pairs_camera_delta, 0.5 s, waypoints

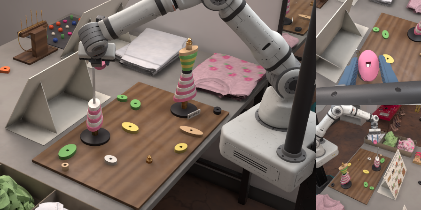R -190 -144 1723, -2 23 97, 100 5 1, 38. Camera 1144, 4 -85 -52

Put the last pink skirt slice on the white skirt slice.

position x=-26 y=-15 z=+45 grip=-38
